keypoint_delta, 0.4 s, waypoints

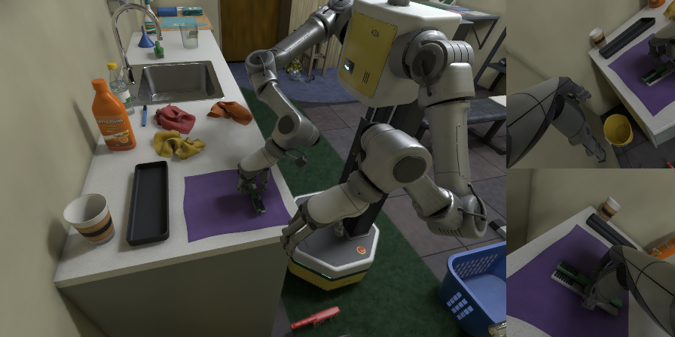R 15 572 541, -1 100 0, -97 -1 -24, 2, tips 18 38 122, 19 65 123, 7 48 69, -11 46 62. L 142 473 327, 0 100 0, 97 0 26, 104, tips 9 10 133, 25 -112 135, 6 -113 135, -11 -113 131. Base. Camera 1505, 2 66 75, 100 -3 0

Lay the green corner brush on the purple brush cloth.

R497501499498500500506500502t498504499i501497499m500500500r500500500 L500500500
